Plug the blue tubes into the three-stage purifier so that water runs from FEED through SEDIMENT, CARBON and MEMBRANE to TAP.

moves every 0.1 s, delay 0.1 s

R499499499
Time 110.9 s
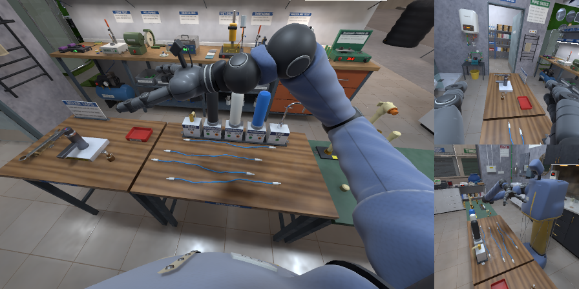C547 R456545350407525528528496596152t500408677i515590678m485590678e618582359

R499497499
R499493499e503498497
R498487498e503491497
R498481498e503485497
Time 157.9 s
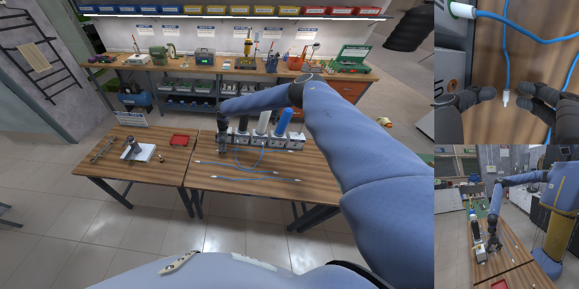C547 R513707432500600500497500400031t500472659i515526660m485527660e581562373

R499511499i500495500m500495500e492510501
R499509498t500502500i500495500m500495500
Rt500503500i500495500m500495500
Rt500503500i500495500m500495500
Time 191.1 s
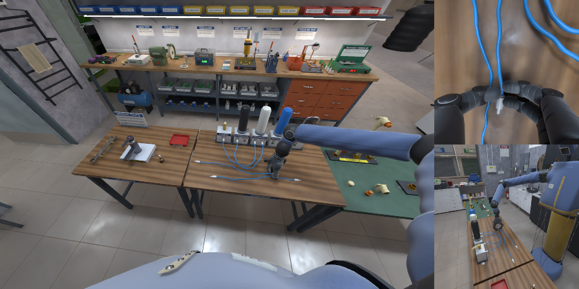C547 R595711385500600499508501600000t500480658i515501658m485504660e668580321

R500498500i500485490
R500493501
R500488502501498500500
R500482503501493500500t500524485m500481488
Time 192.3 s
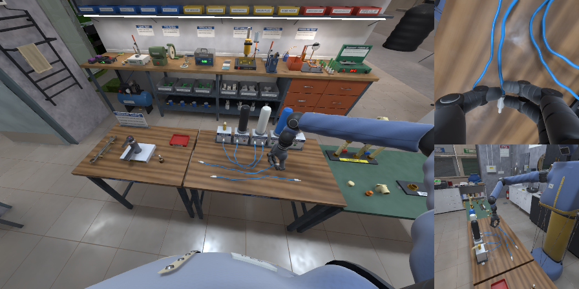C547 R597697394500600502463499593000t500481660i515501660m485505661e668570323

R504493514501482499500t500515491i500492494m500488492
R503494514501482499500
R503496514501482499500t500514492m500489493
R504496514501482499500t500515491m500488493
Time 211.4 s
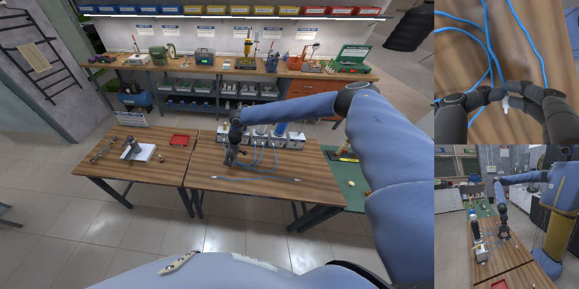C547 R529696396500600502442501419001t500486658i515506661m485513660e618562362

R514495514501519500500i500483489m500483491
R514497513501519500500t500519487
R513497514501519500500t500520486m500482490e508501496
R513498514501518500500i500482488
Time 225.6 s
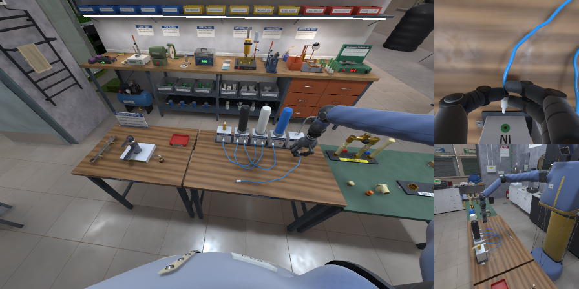C547 R646698415500600505401500513001t500486658i515506660m485512662e673563317

R503504516501490499500t500511494
R501503511501493499500
R501501508
R501500505
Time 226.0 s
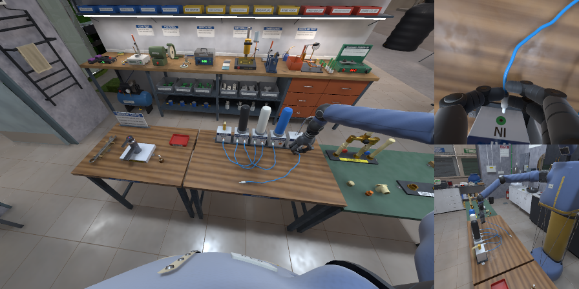C547 R647700420500600505400500502001t500486659i515506660m485512662e670564321

R499499502
hold
R499498500
hold
hold
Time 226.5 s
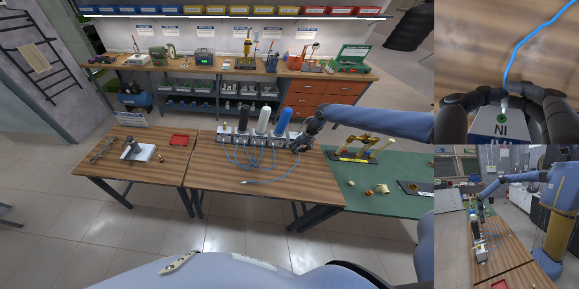C547 R648701422501600506400500502001t500486659i515506660m485512662e669564322

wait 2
R499497505500503500500
R499496510500505500500
R499498510500504500500
R500502507
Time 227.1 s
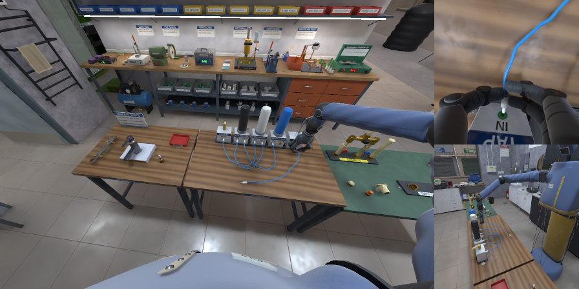C547 R647700424501600506400500506001t500486659i515506660m485512662e667564324

R500503505
R500502505
R500500505501500499500
R499498505502500499500
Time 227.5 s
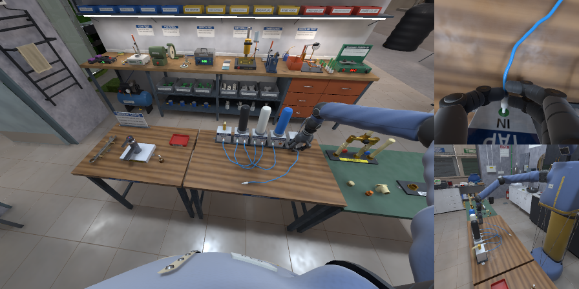C547 R648702427501600506400500508001t500486659i515506660m485512662e665566326

Rt500512493i500491495m500486493
Rt500515491i500489493m500484491
Rt500517490i500488492m500482490
R499497502t500519488i500486491m500481489
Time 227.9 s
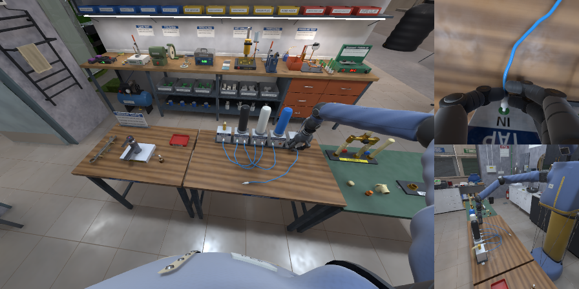C547 R648702428501600507400501508001t500486658i515506660m485512662e665566327

R499497503t500522485i500483489m500478486
R500497507t500522484i500482488m500477486
R500496511t500522484
R500496512
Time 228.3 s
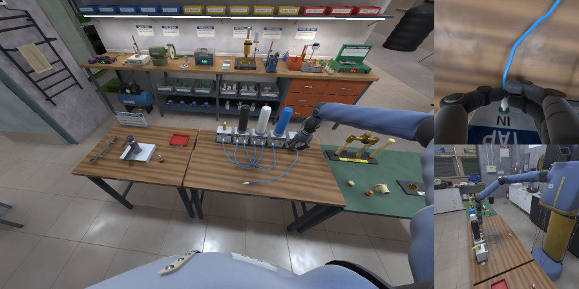C547 R648702430501600507400501508000t500486658i515506660m485512662e664567328

R500496514e487501514
R500496513
R500496509
R500497504
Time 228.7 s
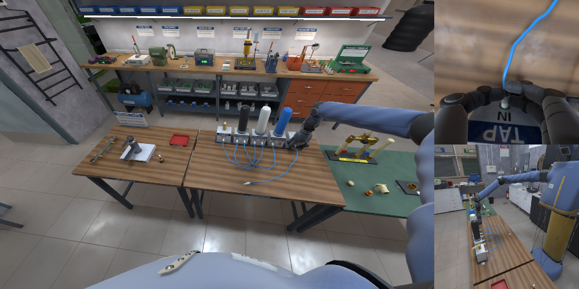C547 R649702432501600507400501508000t500486658i515506660m485513662e663567331

R499497499
R499497497
R498497497
R498497497
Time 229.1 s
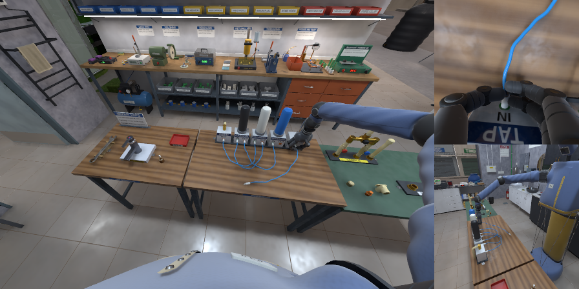C547 R648702430501600508400501508000t500486658i515505660m485512662e664566328

hold
R498497499
R499497501
hold
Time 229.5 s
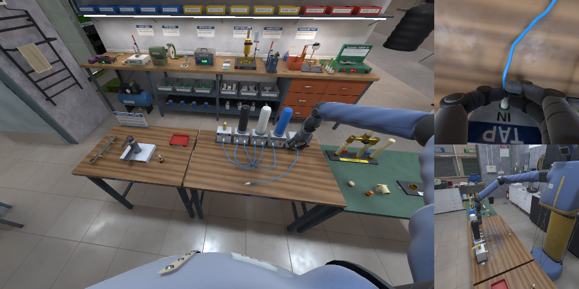C547 R648702430501600507400501508000t500486658i515505660m485512662e664566328

hold
R499497499i500483489
R499496498t500513491i500493493m500487491
R497491495t500497498i500511499m500504497
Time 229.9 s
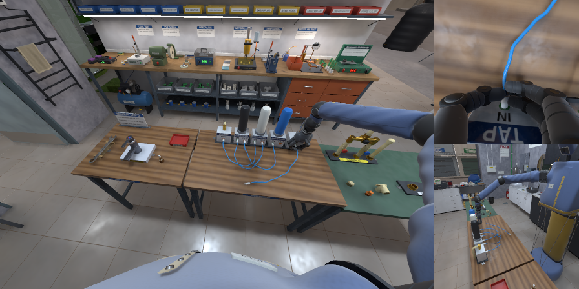C547 R648702430501600507400501508000t500486658i515505660m485512662e663566328

R494484490500499500500t500484500i500522500m500516498
R485477480503497499500t500482500i500524500m500519499
R477475473506494497500i500517501m500516501
R473480470508490495500t500494501i500507501m500507501e522489473
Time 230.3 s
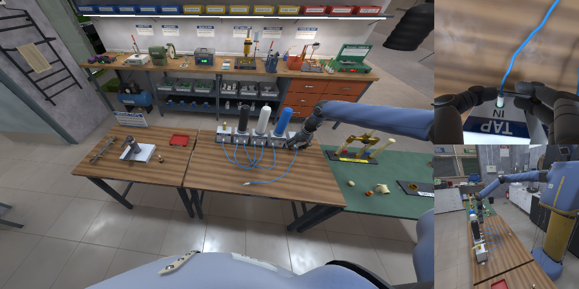C547 R643694423503599512400503503037t500469659i515529660m485529660e671561320

R471486471510486493500t500499500e519490475
R470490472510485493500
R470492473508485493500
R471495472507484493500
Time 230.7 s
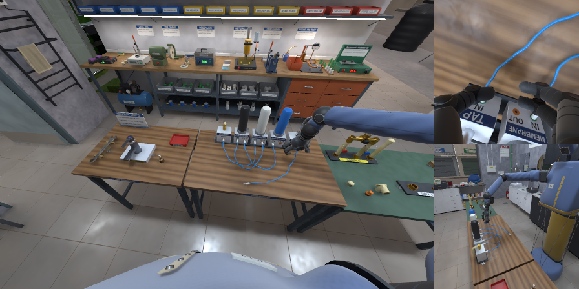C547 R631690412510596527403515483040t500468659i515531660m485531660e678558310

R472495474506483493500
R472495474505483493500
R471496475504483492500
R471498475503483492500e503501497
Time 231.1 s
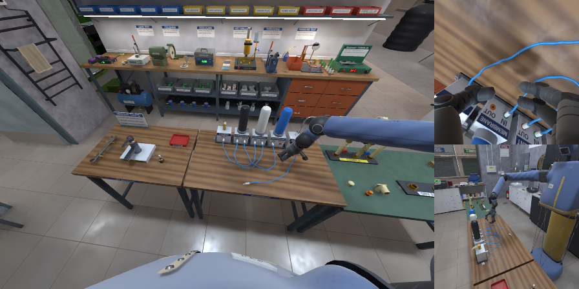C547 R619688402513592537412528461040t500468659i515531660m485531660e681558306

R471499476502483493500
R471499477500482493500
R472499477498482493500e498499506
R472499478495482495500e495496509
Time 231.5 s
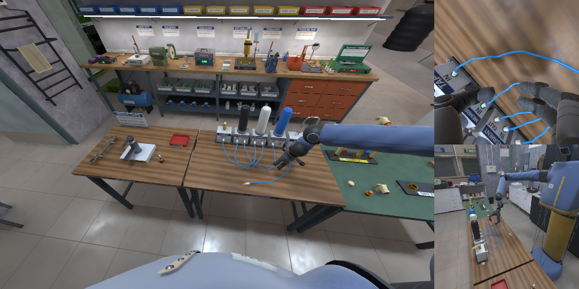C547 R609688393512590541427536442040t500468659i515531660m485531660e681558307

R473499480493483496500
R473501480491483496500
R473502480490483497500
R473501481490483498500
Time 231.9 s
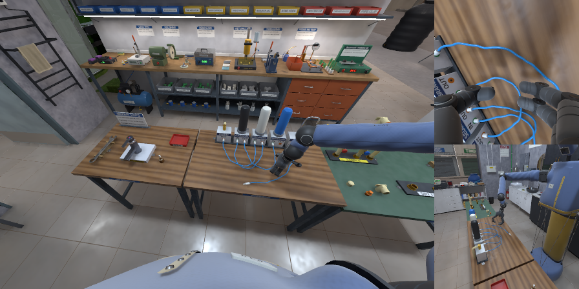C547 R596689383507594533450532420040t500468659i515531660m485531660e676557314

R473502482491484498500
R473503482490483498500e485496521
R472504482490483498500
R470504483490483499500
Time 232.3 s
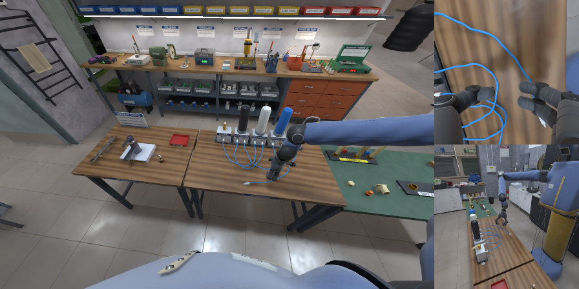C547 R586691376504597522470523407040t500468659i515531660m485531660e672556320

R469506482490483499500
R468508482491483499500
R465511483492483500500
R464514485492484500500e473508527
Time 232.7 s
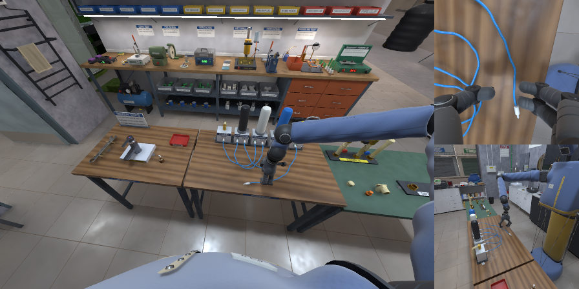C547 R570695368501600508498508400040t500468659i515531660m485531660e660558333

R465516488493486500500
R472515493495489500500
R479514497497493500500
R487509500499496500500
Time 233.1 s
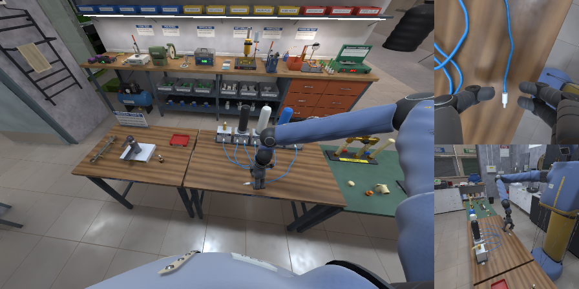C547 R560702364500600501514501401040t500468659i515531660m485531660e651561342

R492506500
R496502500
hold
hold
